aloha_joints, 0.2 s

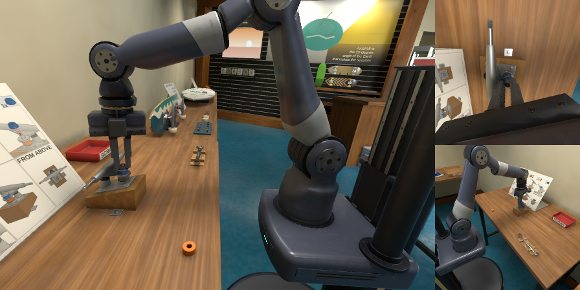R joints -7 33 76 0 71 76, 538 60 105, 0 0 -100, -93 -36 0, 13. Torso joints 449. Base. Camera 319 515 323, -1 -95 -33, -100 -2 7
[-0.125, 0.577, 1.323, -0.002, 1.242, 1.327, 0.12, 0.449, 0.000, 0.000, 0.000]

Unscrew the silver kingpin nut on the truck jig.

[-0.124, 0.577, 1.322, -0.003, 1.242, 0.822, 0.00, 0.449, 0.000, 0.000, 0.000]
